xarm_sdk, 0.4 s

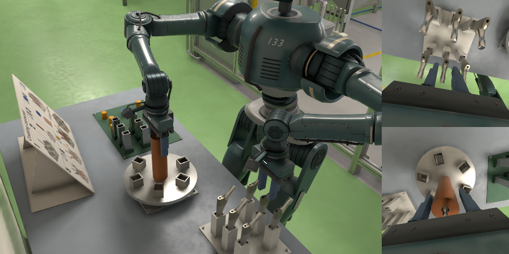R 455 -52 172, 0 0 -100, -11 -99 0, 64. L 326 274 168, 1 0 -100, -11 -99 0, 33. Base. Camera 945 751 895, -50 -65 -57, -80 60 1
right.set_servo_cartesian([454.6, -51.7, 172.2, -179.9, -0.1, -6.5])
right.set_gripper_position(496)
left.set_servo_cartesian([326.4, 274.4, 167.8, -179.8, -0.5, -6.1])
left.set_gripper_position(253)
base.move(0.0, 0.0, 0.0)

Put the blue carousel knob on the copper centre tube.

right.set_servo_cartesian([453.9, -51.2, 224.0, -179.9, 0.0, -6.5])
left.set_servo_cartesian([326.5, 274.4, 167.9, -179.8, -0.5, -6.1])
base.move(-0.2, 0.0, 0.0)
